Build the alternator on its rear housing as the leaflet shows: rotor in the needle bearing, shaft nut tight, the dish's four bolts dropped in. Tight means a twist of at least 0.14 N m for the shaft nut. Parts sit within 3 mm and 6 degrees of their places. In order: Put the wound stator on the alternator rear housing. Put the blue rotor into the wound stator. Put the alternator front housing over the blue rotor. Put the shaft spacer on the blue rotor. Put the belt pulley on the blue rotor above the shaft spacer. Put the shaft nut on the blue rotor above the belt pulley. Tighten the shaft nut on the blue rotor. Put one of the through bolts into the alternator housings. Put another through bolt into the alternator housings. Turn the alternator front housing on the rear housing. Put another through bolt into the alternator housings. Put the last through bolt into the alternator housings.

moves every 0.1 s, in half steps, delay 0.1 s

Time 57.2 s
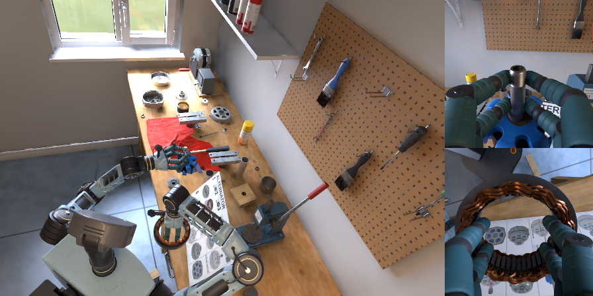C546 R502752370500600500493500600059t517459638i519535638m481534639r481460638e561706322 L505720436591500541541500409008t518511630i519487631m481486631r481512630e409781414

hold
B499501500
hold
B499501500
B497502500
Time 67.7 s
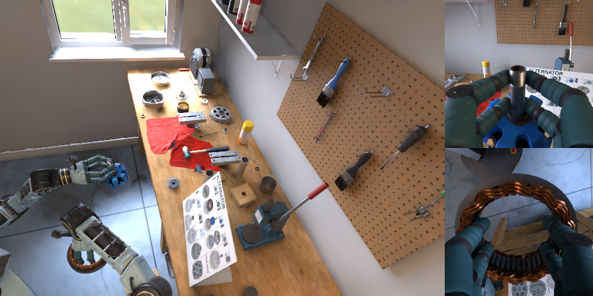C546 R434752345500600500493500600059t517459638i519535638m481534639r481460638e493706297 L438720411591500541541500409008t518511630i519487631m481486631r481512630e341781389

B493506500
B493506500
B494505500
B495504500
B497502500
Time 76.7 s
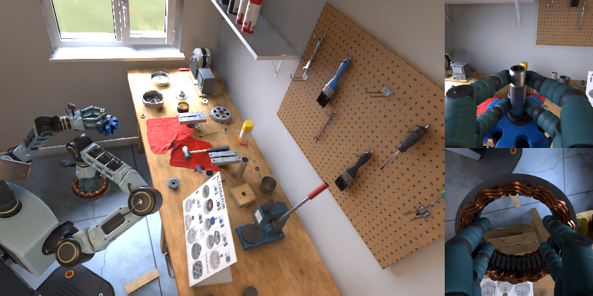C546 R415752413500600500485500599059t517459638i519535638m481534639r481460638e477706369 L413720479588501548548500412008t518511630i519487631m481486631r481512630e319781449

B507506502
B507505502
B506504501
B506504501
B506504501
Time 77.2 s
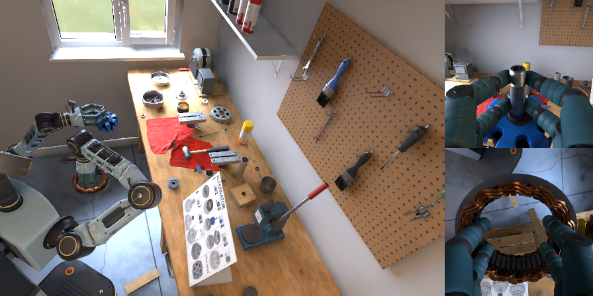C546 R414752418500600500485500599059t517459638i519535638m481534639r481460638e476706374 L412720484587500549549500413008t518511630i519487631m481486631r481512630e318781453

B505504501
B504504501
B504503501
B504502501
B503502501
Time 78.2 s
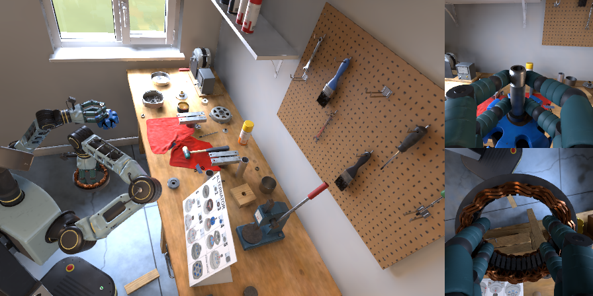C546 R413752423500600500484500599059t517459638i519535638m481534639r481460638e475706379 L410720488587500549549500413008t518511630i519487631m481486631r481512630e316781458

hold
B501501500
B502501500
B502502501
B503502501
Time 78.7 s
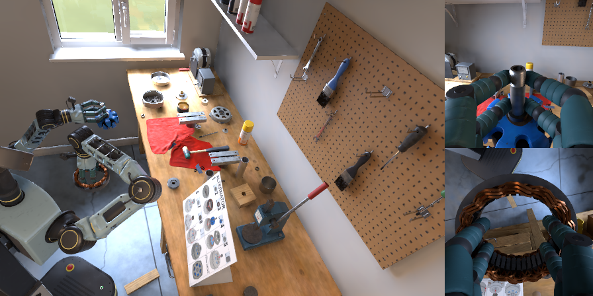C546 R413752423500600501484499599059t517459638i519535638m481534639r481460638e475706380 L410720489587500549549500413008t518511630i519487631m481486631r481512630e316781458

B503503501
B504503501
B504503501
B505503501
B505504501
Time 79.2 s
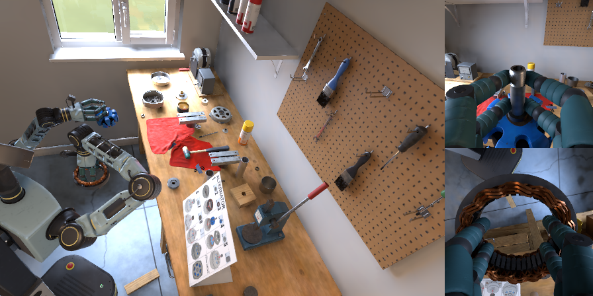C546 R412752426500600500484500599059t517459638i519535638m481534639r481460638e475706382 L409720491587500549549500413008t518511630i519487631m481486631r481512630e315781460

B506504501
B506505501
B507505501
B507505501
B507505502
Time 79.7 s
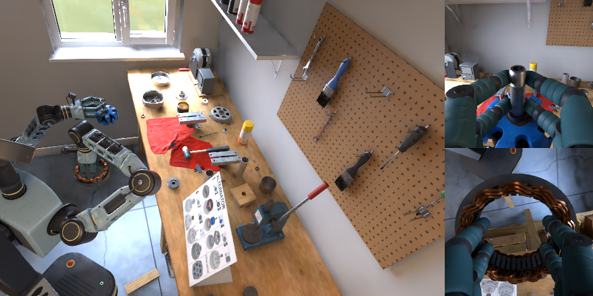C546 R411752430500600500484500599059t517459638i519535638m481534639r481460638e474706387 L408720496587500550550500413008t518511630i519487631m481486631r481512630e314781464

B507506502
B508506502
B508506501
B509506502
B509507502
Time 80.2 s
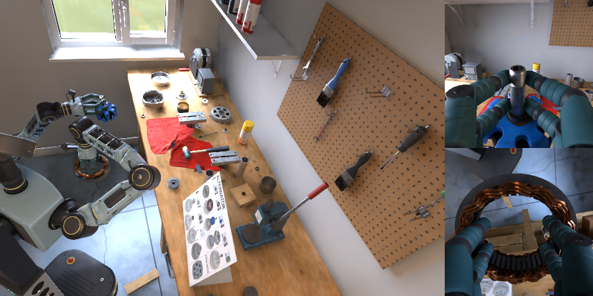C546 R409752435500600500483500599059t517459638i519535638m481534639r481460638e473706392 L406720501586500550550500414008t518511630i519487631m481486631r481512630e312781468

B509507502
B508507501
B509506502
B509506502
B509507502
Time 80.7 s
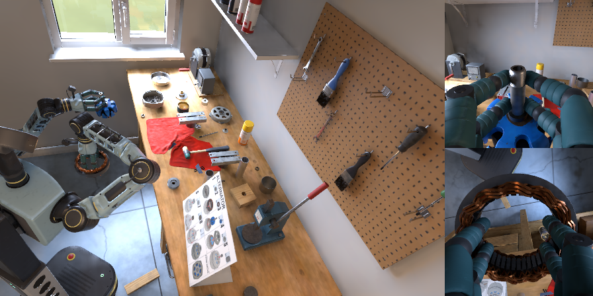C546 R408752441500600500482499598059t517459638i519535638m481534639r481460638e471706399 L404720507586500551551500414008t518511630i519487631m481486631r481512630e311781474

B509507502
B509507502
B508506502
B508506501
B509506502
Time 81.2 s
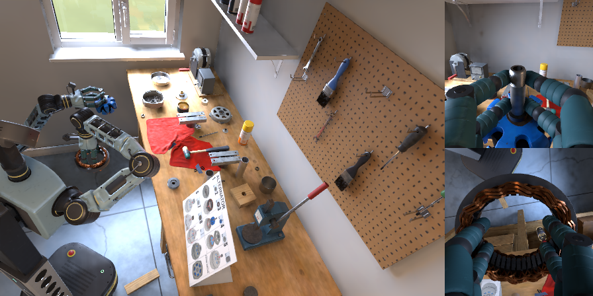C546 R406752448500600500482500598059t517459638i519535638m481534639r481460638e470706405 L401720513586500552552500414008t518511630i519487631m481486631r481512630e309781479

B509507502
B508506502
B507506501
B507506501
B507505501
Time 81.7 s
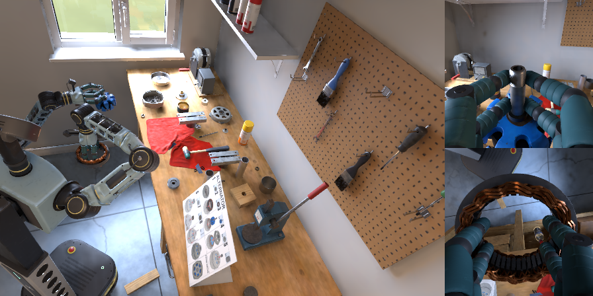C546 R404752453500600500481500598059t517459638i519535638m481534639r481460638e469706411 L400720519585500552552500415008t518511630i519487631m481486631r481512630e307781484

B507505502
B506505502
B506504501
B506504501
B505504501
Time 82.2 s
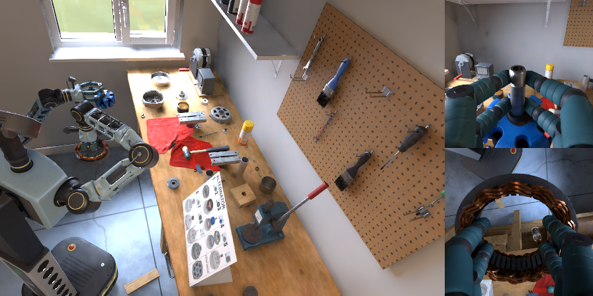C546 R403752457500600500481500598059t517459638i519535638m481534639r481460638e468706416 L398720523585500552552500415008t518511630i519487631m481486631r481512630e305781488

B504503501
B504503501
B504503501
B503502500
B502502500
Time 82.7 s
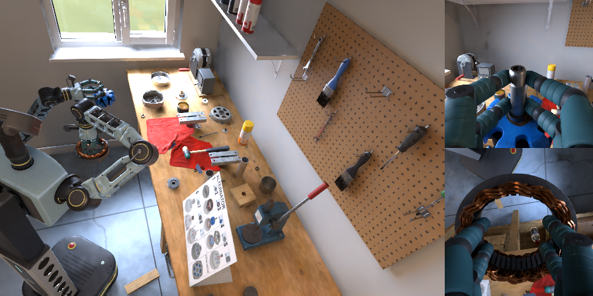C546 R402752460500600500480499598059t517459638i519535638m481534639r481460638e467706420 L397720526585500553553500415008t518511630i519487631m481486631r481512630e304781491

hold
B501501501
hold
hold
B501500500
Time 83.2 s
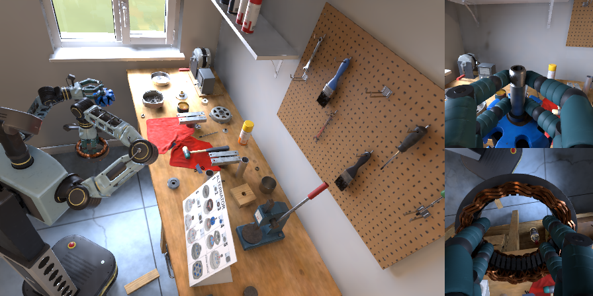C546 R402752461500600500480499598059t517459638i519535638m481534639r481460638e466706421 L396720527585500553553500415008t518511630i519487631m481486631r481512630e304781492

B501501500
B502501500
B502502500
B503502501
B503502501
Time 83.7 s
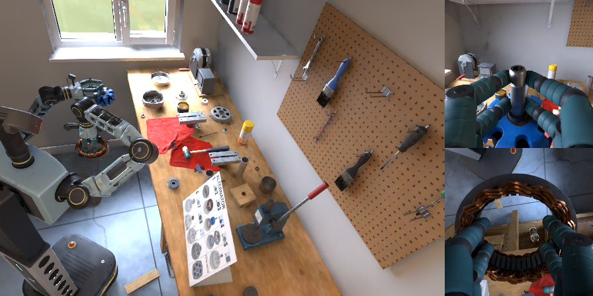C546 R402752462500600500480500598059t517459638i519535638m481534639r481460638e466706422 L396720528585500553553500415008t518511630i519487631m481486631r481512630e304781493

B504503501
B504504500
B505504501
B505504501
B506504501
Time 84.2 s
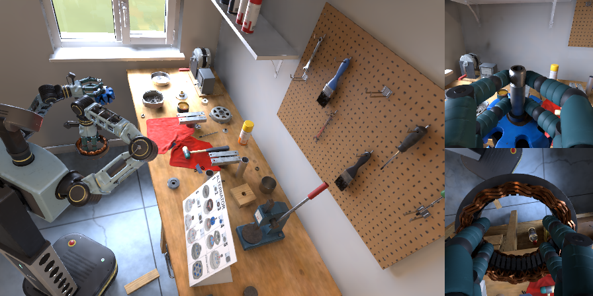C546 R401752465500600500480499598059t517459638i519535638m481534639r481460638e465706424 L395720531585500553553500415008t518511630i519487631m481486631r481512630e303781495

B506504501
B507505502
B507505502
B507505501
B507506501
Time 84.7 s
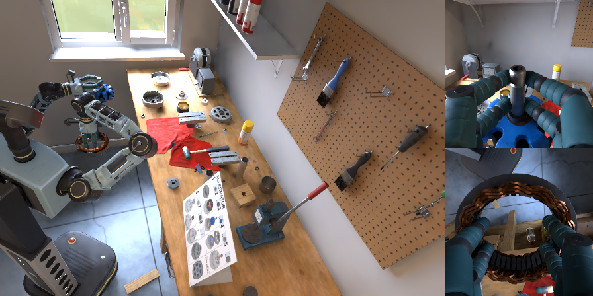C546 R399752469500600500479500598059t517459638i519535638m481534639r481460638e464706429 L393720535584500554554500416008t518511630i519487631m481486631r481512630e301781499

B508506502
B508506502
B508506502
B509507502
B509507502
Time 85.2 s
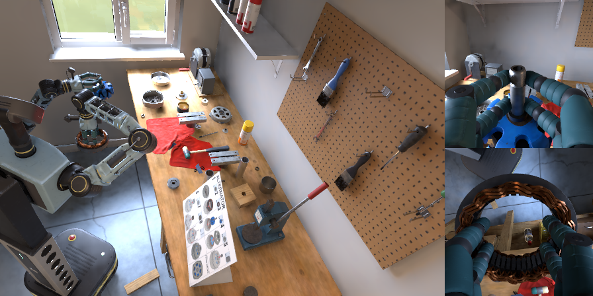C546 R398752475500600500479500598059t517459638i519535638m481534639r481460638e463706435 L391720540584500554554500416008t518511630i519487631m481486631r481512630e299781503

B509507501
B509506501
B509506502
B509507502
B509507502
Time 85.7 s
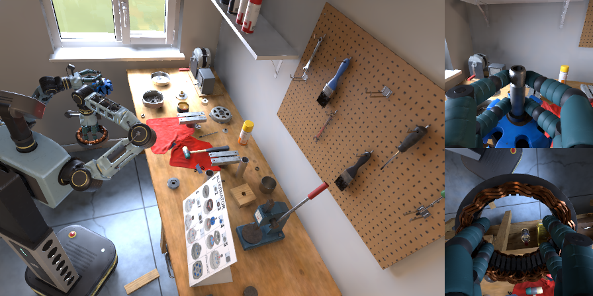C546 R396752481500600500478500598059t517459638i519535638m481534639r481460638e461706441 L389720547584500555555500416008t518511630i519487631m481486631r481512630e297781509

B508507502
B508506502
B509506502
B509506502
B508507502
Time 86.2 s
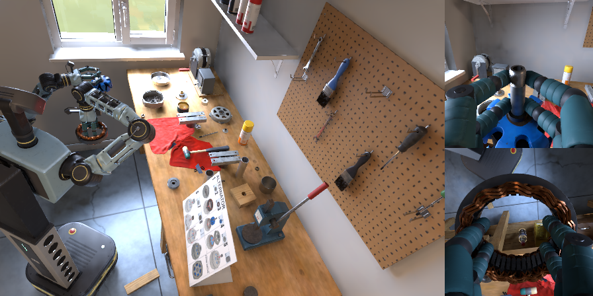C546 R394752487500600500477499597059t517459638i519535638m481534639r481460638e460706448 L386720552583500555555500417008t518511630i519487631m481486631r481512630e295781514

B508506501
B508506501
B507506502
B507505502
B507505501
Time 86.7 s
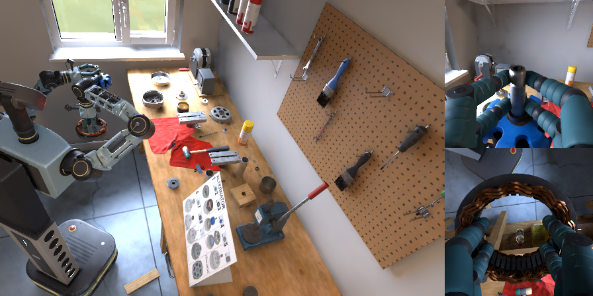C546 R392752492500600500477500597059t517459638i519535638m481534639r481460638e458706454 L384720558583500556556500417008t518511630i519487631m481486631r481512630e293781519

B506505501
B506504501
B505504501
B505504501
B504503501
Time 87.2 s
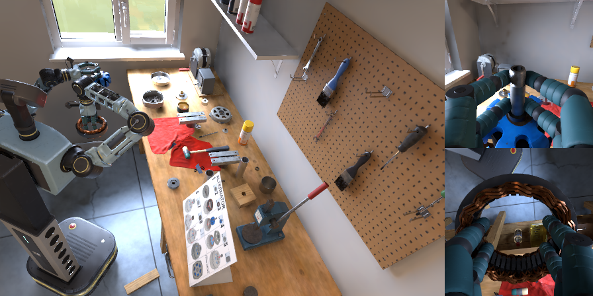C546 R391752496500600500476500597059t517459638i519535638m481534639r481460638e457706458 L383720562583500556556500417008t518511630i519487631m481486631r481512630e292781523

B504503501
B504503501
B503502501
B502502501
hold
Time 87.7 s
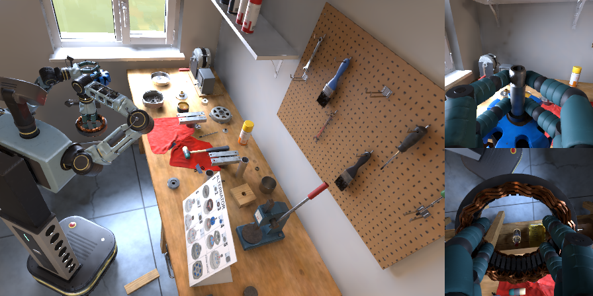C546 R390752499500600500476500597059t517459638i519535638m481534639r481460638e456706461 L381720564583500556556500417008t518511630i519487631m481486631r481512630e291781525

B502501500
hold
hold
hold
B501501500
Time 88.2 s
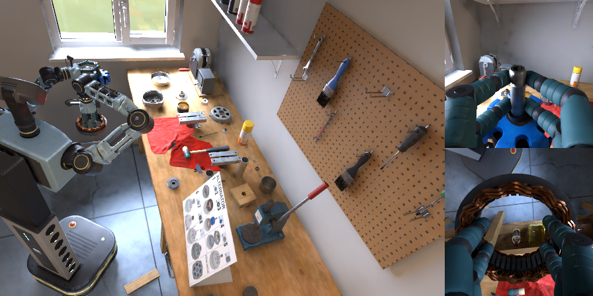C546 R390752499500600500476500597059t517459638i519535638m481534639r481460638e456706462 L381720565583500556556500417008t518511630i519487631m481486631r481512630e290781526

hold
B502502500
B503502501
B504503501
B504503501
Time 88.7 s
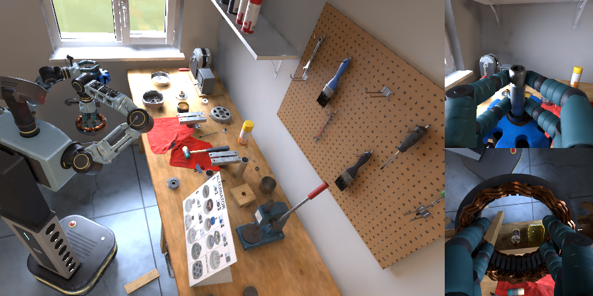C546 R389752501500600500476499597059t517459638i519535638m481534639r481460638e455706463 L381720566582500557557500418008t518511630i519487631m481486631r481512630e290781527

B504503501
B504503501
B505504501
B506504501
B506505501
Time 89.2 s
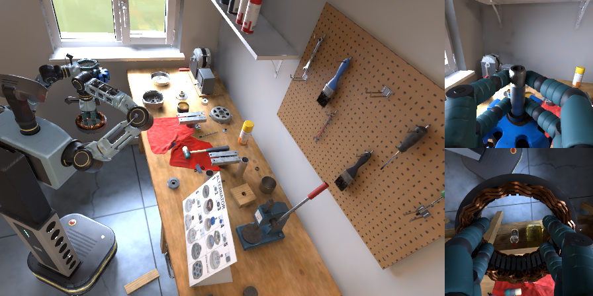C546 R388752503500600501475499597059t517459638i519535638m481534639r481460638e455706466 L379720569582500557557500418008t518511630i519487631m481486631r481512630e289781529

B507505501
B507505502
B507505502
B507506502
B508506501
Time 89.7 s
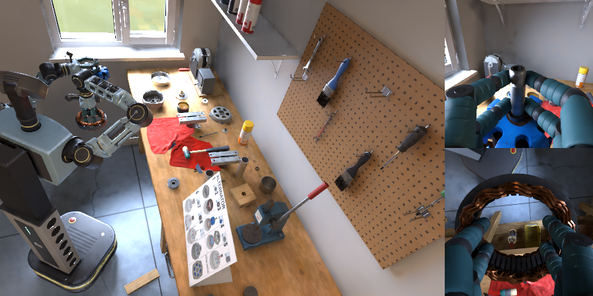C546 R386752508500600500475500597059t517459638i519535638m481534639r481460638e453706471 L377720574582500557557500418008t518511630i519487631m481486631r481512630e287781533

B508506501
B508506502
B509507502
B509507502
B509507502
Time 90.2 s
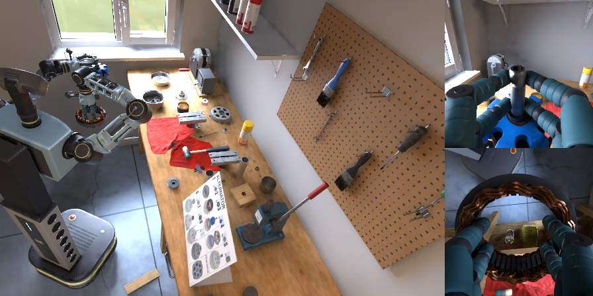C546 R384752514500600500474499597059t517459638i519535638m481534639r481460638e451706477 L375720579582500558558500418008t518511630i519487631m481486631r481512630e285781538

B509506502
B509506502
B509507502
B509507502
B509507502
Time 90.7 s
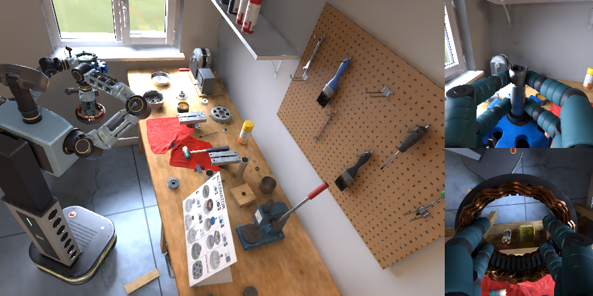C546 R382752520500600500474499596059t517459638i519535638m481534639r481460638e449706483 L372720585581500558558500419008t518511630i519487631m481486631r481512630e282781543

B508506502
B508506501
B508506501
B509507502
B508506502
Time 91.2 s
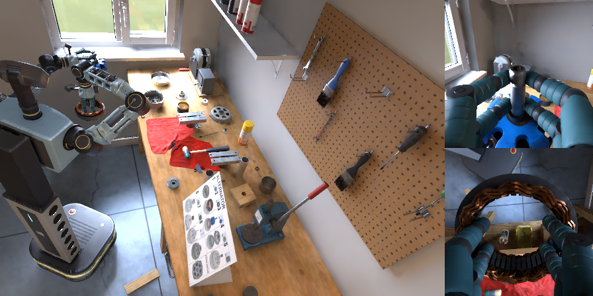C546 R380752525500600500473499596059t517459638i519535638m481534639r481460638e447706489 L370720591581500559559500419008t518511630i519487631m481486631r481512630e280781549

B508506502
B507506501
B507505501
B507505501
B506505502
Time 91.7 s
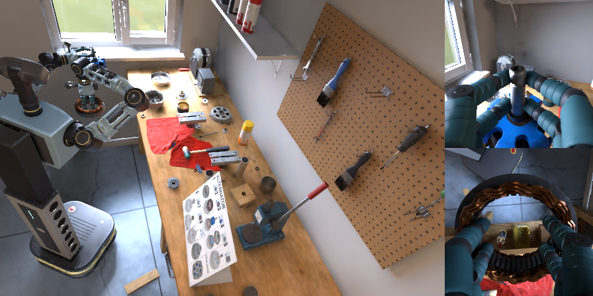C546 R378752531500600500472500596059t517459638i519535638m481534639r481460638e446706495 L367720596580500559559500420008t518511630i519487631m481486631r481512630e278781553

B506504501
B506504501
B505504501
B504503501
B504503501
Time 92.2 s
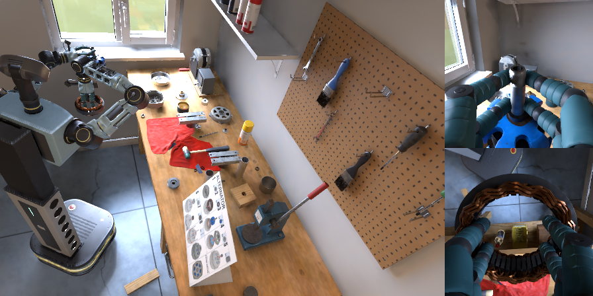C546 R376752535500600500472500596059t517459638i519535638m481534639r481460638e444706499 L366720600580500560560500420008t518511630i519487631m481486631r481512630e276781557

B504503501
B503502501
B502501500
B502501500
hold
